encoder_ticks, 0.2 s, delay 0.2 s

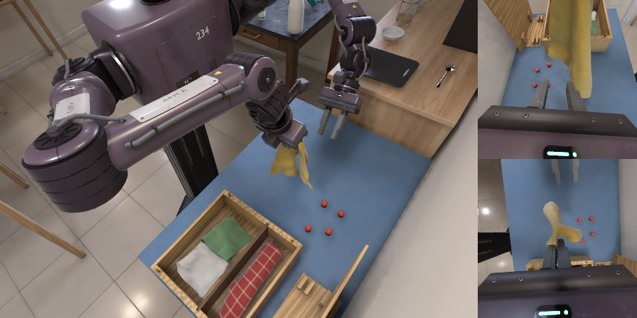R joints 108 22 -97 116 -61 15 94, 363 68 331, -4 35 -94, 99 10 0, 2. L joints 43 95 -66 124 -35 25 -145, 380 229 244, 19 -71 -68, -98 -10 -17, 31. Torso joints 821. Base. Camera 651 -292 901, -48 34 -80, 69 72 -10
3280,2296,939,3369,1356,2213,3117,2,2532,3133,1301,3461,1651,2329,393,31,821,0,0,2048

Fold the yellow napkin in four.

3303,2275,950,3358,1327,2238,3130,0,2502,3123,1266,3419,1713,2413,383,36,821,0,0,2048
